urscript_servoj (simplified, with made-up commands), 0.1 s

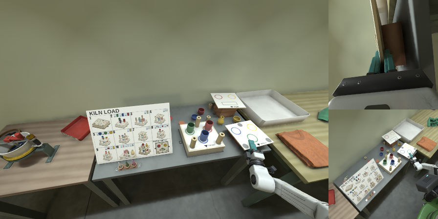R joints 85 47 -120 35 -98 -50 89, 756 -469 825, 83 -56 0, -1 0 -100, 13. Torso joints 552. Base. Camera 522 168 1480, 71 -23 -67, -31 -95 0
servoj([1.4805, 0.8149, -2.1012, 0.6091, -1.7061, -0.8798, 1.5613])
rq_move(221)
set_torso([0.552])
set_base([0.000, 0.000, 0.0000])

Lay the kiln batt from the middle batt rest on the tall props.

servoj([1.5301, 0.8347, -2.1043, 0.6941, -1.6970, -0.8631, 1.5095])
rq_move(255)
